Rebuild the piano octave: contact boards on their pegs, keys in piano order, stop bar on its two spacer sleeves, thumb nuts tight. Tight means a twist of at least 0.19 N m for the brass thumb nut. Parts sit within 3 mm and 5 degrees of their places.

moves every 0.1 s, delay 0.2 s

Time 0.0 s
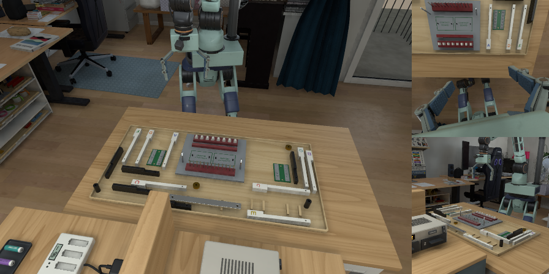C543 R485632475500600500401500487138e505526553

hold
B504501498
B513505491
B525510482
B537514475
B548517468
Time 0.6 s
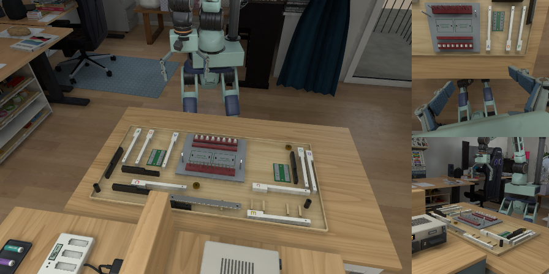C543 R484632471500600499401500490138e506526549

B555519463
B559520460
B559520460
B557520461
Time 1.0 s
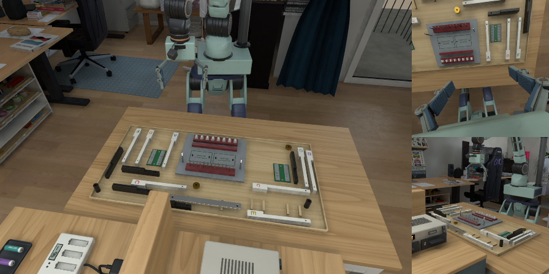C543 R482632455500600499400500499138e511526534

B552518464
B544515470
B533511477
B522508485
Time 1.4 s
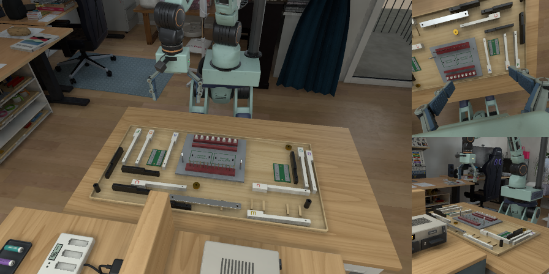C543 R477632434500600500401500511138e515526506

B509504493
hold
hold
hold
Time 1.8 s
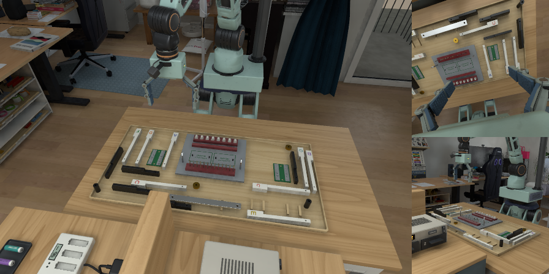C543 R476632429500600500401500514138e516526500

hold
hold
R500506500500500500460
R500515500500500500460
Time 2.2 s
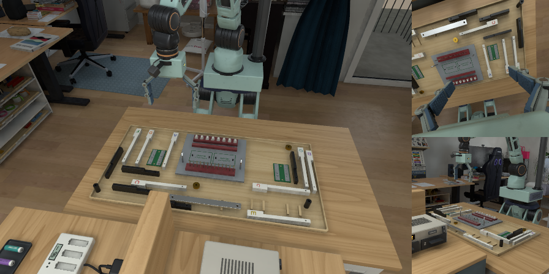C543 R476632430500600500401500514138e516526500

R498530500500500500460
R494543499500500500460
R479549498500500500460
R463551496500501500460
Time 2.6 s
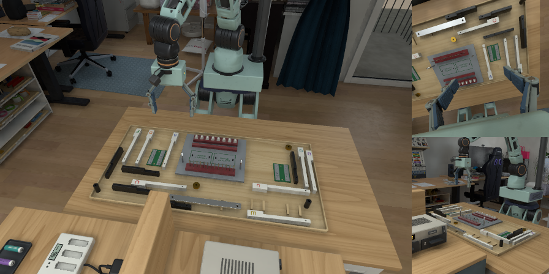C543 R475641430500600500401500514114e514528497

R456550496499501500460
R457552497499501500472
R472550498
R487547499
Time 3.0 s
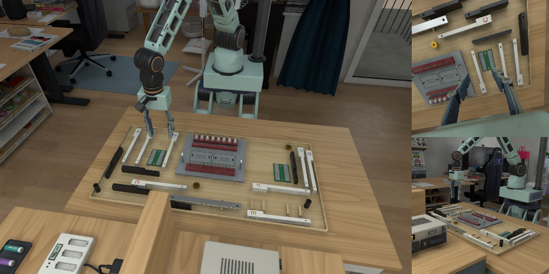C543 R460664428501600500401501515055e503537484

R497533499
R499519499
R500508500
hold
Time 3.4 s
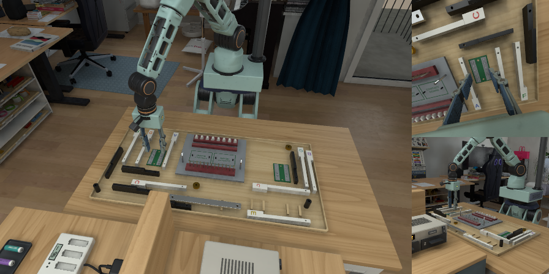C543 R454681428501600500401501516049e493547475

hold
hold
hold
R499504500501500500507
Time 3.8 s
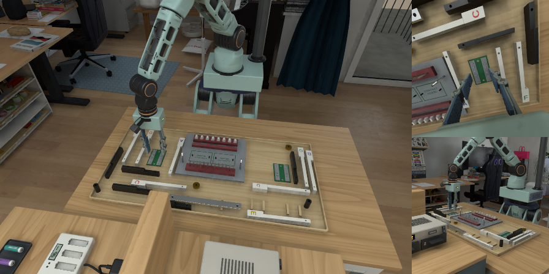C543 R455682428501600499401501516049e493548475

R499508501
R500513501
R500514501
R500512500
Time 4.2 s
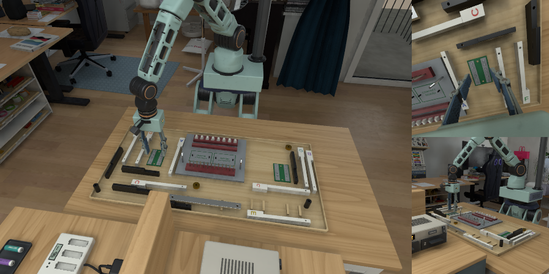C543 R454685428501600500401500516056e493549474

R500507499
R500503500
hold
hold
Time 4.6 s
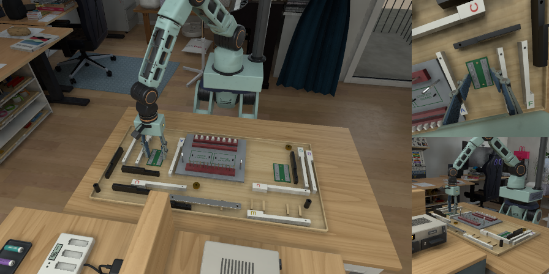C543 R454689428501600500401501516056e491552472

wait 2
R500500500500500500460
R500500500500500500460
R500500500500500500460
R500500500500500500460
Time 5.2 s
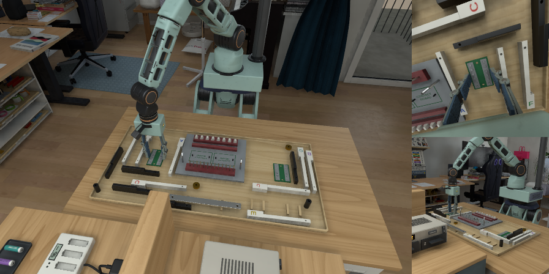C543 R454689428501600500401500516051e491552472

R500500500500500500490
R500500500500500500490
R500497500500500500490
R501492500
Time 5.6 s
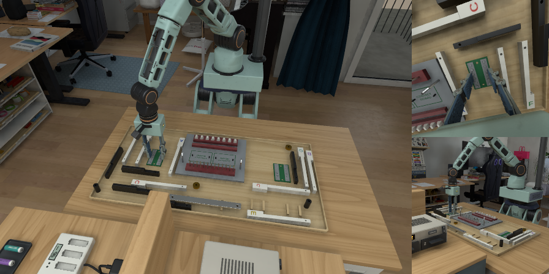C543 R454689428501600500401500516043e491552472

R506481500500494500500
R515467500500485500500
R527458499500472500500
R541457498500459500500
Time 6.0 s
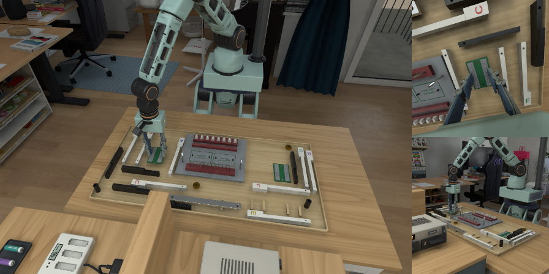C543 R456683428500600500400500509043e492550473

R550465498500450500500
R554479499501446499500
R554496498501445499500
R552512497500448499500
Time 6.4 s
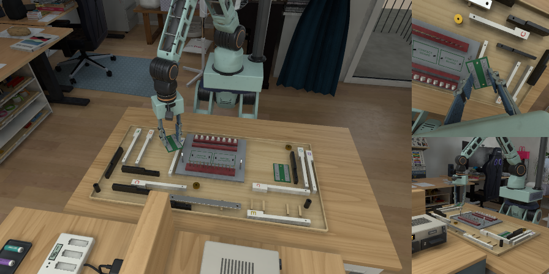C543 R475667427500600499415499447043e502537484

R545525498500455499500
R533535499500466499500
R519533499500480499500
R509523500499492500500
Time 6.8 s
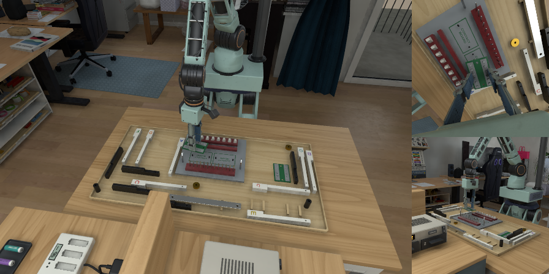C543 R496674427500600500472500404043e505536485

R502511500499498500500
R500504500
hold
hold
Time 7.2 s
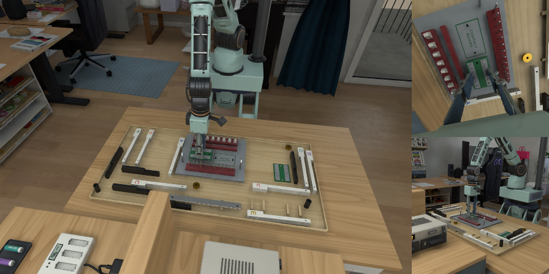C543 R499682427500600500485500401043e503541478

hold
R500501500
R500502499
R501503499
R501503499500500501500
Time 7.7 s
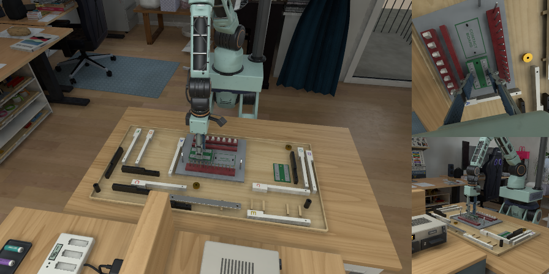C543 R499683427500600500485500401043e503541478

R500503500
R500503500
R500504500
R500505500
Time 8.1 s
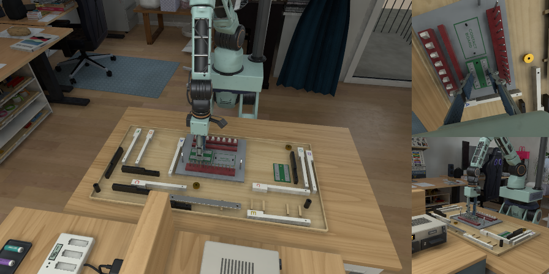C543 R499684427500600500485500401043e504541477

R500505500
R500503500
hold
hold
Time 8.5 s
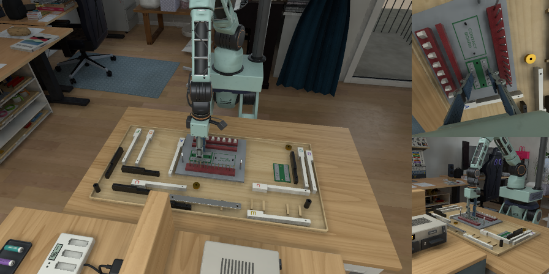C543 R500686427500600500485500401043e503543475

R500500500500500500510
R500500500500500500505
hold
hold
R500499500
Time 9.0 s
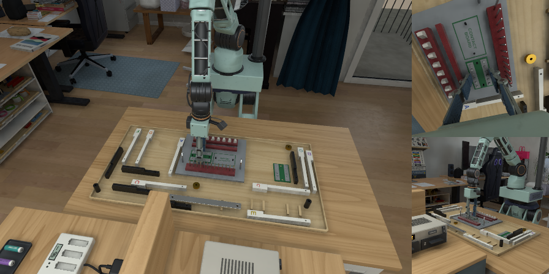C543 R499686427500600500485500401052e503543475

R501494500500501500500
R505487499500503500500
R518475496500510500500
R533466492500519500500
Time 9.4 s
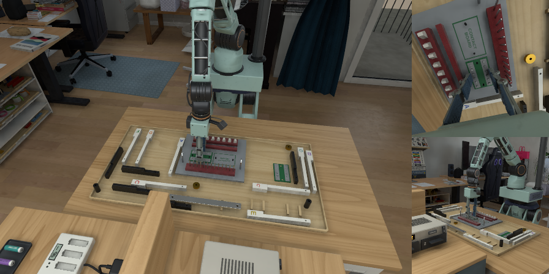C543 R500685427500600500484500401048e504542476

R549469488500528500500
R559479485500534500500
R565490483500537499500
R566498484500538499500
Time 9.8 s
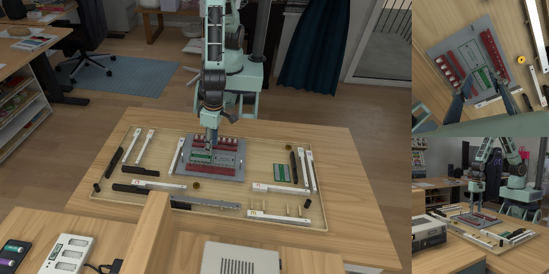C543 R516672423500600500453499412048e518535481

R565501484500538500500
R566501484500539500500
R566501483499539499500
R564505484499537499500
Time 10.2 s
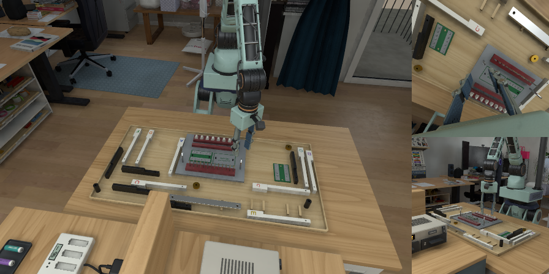C543 R545670416499600500413500451048e535538476

R557515486499533499500
R547523489500528499500
R528521493500517499500
R513514496499508500500
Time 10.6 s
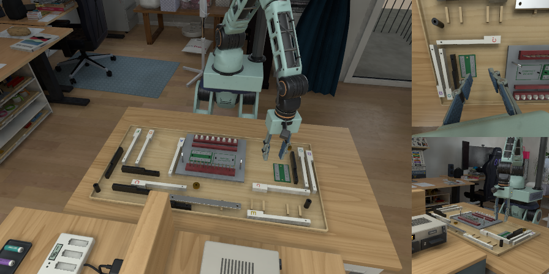C543 R571675410500600500400500501048e552546470

hold
R500502500
hold
R500500500500500499500
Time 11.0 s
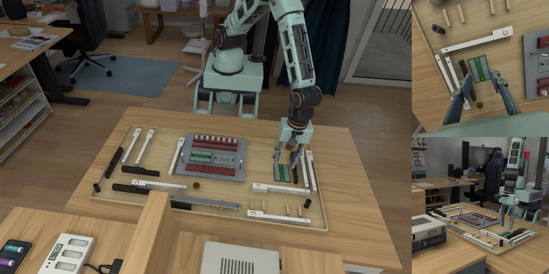C543 R577680409500600500401500513048e555548469

hold
hold
hold
hold
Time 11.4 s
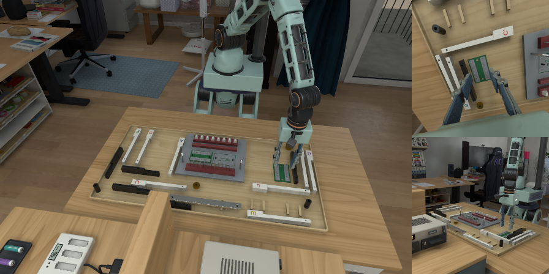C543 R577680409501600500401501513048e555548468

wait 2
R500502500
R501506500
R501509500
R501510500
R500511499
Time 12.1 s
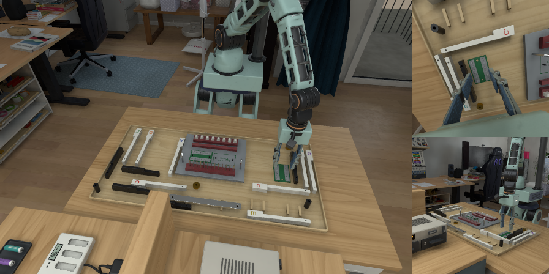C543 R577682409501600500401501513048e555550467

R500514499
R500513500
R500510500
R500507500
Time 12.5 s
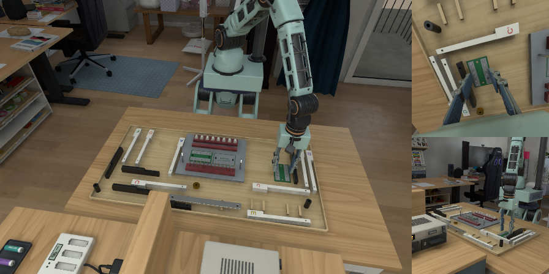C543 R577687409501600500401501513048e556552465

hold
hold
R500500500500500500460
R500500500500500500490
R500500500500500500490
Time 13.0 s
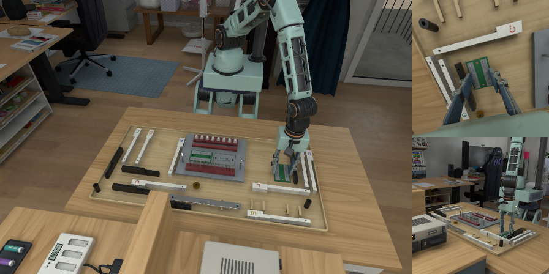C543 R577689409501600500401501513048e556554464

R500500500500500500490
R500500500500500500490
R500500500500500500490
R500499500
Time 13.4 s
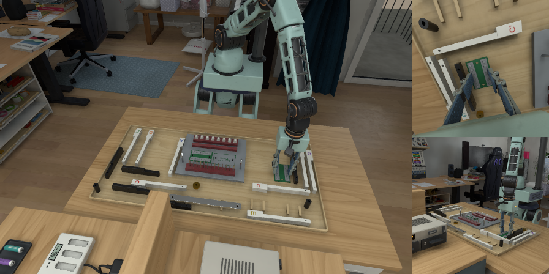C543 R577689409500600500401500513043e556554464

R500494500
R496486501500497500500
R485473504500488500500
R471463509500477500500
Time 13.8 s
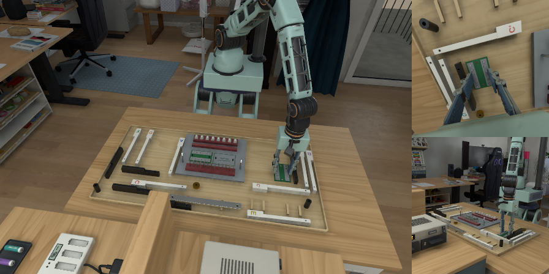C543 R577688409501600500401501513043e556553465

R454461513500463500500
R442468516501453500500
R437482518501449501500
R435493519501447501500
